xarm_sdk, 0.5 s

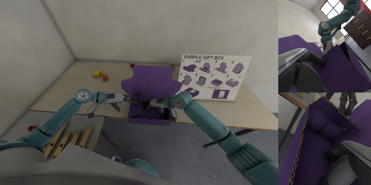R 458 17 795, 1 2 -100, 26 97 3, 96, tips 15 -8 122, 21 105 125, 4 105 125. L 402 174 873, 22 -43 -88, -42 77 -48, 96, tips 15 12 123, 21 -106 124, 4 -105 125. Base. Head 17 50. Camera 149 23 1334, 61 19 -77, 30 -96 0
right.set_servo_cartesian([458.4, 17.0, 795.5, 178.6, 0.4, 165.2])
right.set_gripper_position(850)
right.move_thumb(15.1, -8.4, 122.2)
right.move_index(21.1, 104.8, 124.5)
right.move_middle(3.9, 105.4, 125.3)
left.set_servo_cartesian([402.0, 174.2, 872.9, -151.3, -0.8, -151.5])
left.set_gripper_position(850)
left.move_thumb(15.4, 11.9, 122.9)
left.move_index(20.7, -106.4, 123.9)
left.move_middle(4.4, -105.0, 125.4)
base.move(0.0, 0.0, 0.0)
head.move(17.2, 50.0)

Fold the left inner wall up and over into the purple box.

right.set_servo_cartesian([457.4, 14.2, 785.8, 179.9, -0.1, 165.2])
right.set_gripper_position(845)
right.move_thumb(14.5, -7.0, 122.5)
right.move_index(21.1, 106.2, 124.3)
right.move_middle(3.9, 105.5, 127.2)
left.set_servo_cartesian([405.4, 158.2, 835.7, -164.3, 13.7, -141.1])
left.move_thumb(15.3, 12.0, 122.9)
left.move_index(21.6, -105.4, 123.9)
left.move_middle(4.3, -107.0, 125.2)
